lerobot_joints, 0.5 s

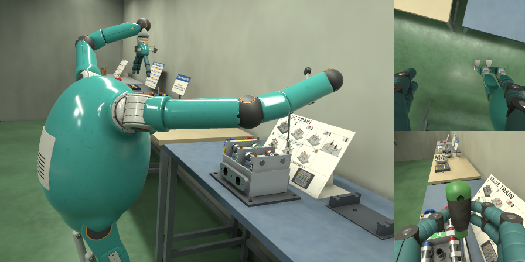R joints 82 72 -45 48 141 -86 23, 589 -336 1238, 31 86 -40, 94 -33 1, 25, tips 0 -21 145, 12 22 146, -12 22 146. L joints 165 97 -131 94 -60 110 -68, 338 429 1255, 0 0 -100, 0 -100 0, 126, tips 0 75 145, 12 -74 147, -12 -74 147. Torso joints 484. Base. Camera -417 -1158 1400, 56 79 -24, 82 -56 7
{"right_j1.pos": 82.4, "right_j2.pos": 71.5, "right_j3.pos": -44.6, "right_j4.pos": 48.3, "right_j5.pos": 141.1, "right_j6.pos": -86.4, "right_j7.pos": 23.3, "right_grip.pos": 20, "right_thumb_x.pos": 0.0, "right_thumb_y.pos": -20.7, "right_thumb_z.pos": 145.1, "right_index_x.pos": 11.5, "right_index_y.pos": 21.5, "right_index_z.pos": 146.3, "right_middle_x.pos": -11.5, "right_middle_y.pos": 22.0, "right_middle_z.pos": 146.1, "left_j1.pos": 165.4, "left_j2.pos": 97.0, "left_j3.pos": -130.8, "left_j4.pos": 93.9, "left_j5.pos": -59.9, "left_j6.pos": 110.3, "left_j7.pos": -67.8, "left_grip.pos": 100, "left_thumb_x.pos": 0.0, "left_thumb_y.pos": 75.1, "left_thumb_z.pos": 145.5, "left_index_x.pos": 11.5, "left_index_y.pos": -74.0, "left_index_z.pos": 146.5, "left_middle_x.pos": -11.5, "left_middle_y.pos": -74.0, "left_middle_z.pos": 146.5, "t1.pos": 484.4, "forward.pos": 0.0, "left.pos": 0.0, "turn_left.pos": 0.0}

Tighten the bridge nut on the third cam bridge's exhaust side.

{"right_j1.pos": 81.1, "right_j2.pos": 71.8, "right_j3.pos": -44.2, "right_j4.pos": 49.2, "right_j5.pos": 141.3, "right_j6.pos": -85.8, "right_j7.pos": 22.9, "right_grip.pos": 9, "right_thumb_x.pos": 0.0, "right_thumb_y.pos": 8.0, "right_thumb_z.pos": 130.8, "right_index_x.pos": 11.5, "right_index_y.pos": -1.9, "right_index_z.pos": 136.9, "right_middle_x.pos": -11.5, "right_middle_y.pos": -0.4, "right_middle_z.pos": 137.4, "left_j1.pos": 165.4, "left_j2.pos": 97.0, "left_j3.pos": -130.8, "left_j4.pos": 93.9, "left_j5.pos": -59.9, "left_j6.pos": 110.2, "left_j7.pos": -67.8, "left_grip.pos": 100, "left_thumb_x.pos": 0.0, "left_thumb_y.pos": 75.1, "left_thumb_z.pos": 145.4, "left_index_x.pos": 11.5, "left_index_y.pos": -74.1, "left_index_z.pos": 146.5, "left_middle_x.pos": -11.5, "left_middle_y.pos": -74.1, "left_middle_z.pos": 146.5, "t1.pos": 484.5, "forward.pos": 0.1, "left.pos": 0.1, "turn_left.pos": 0.0}
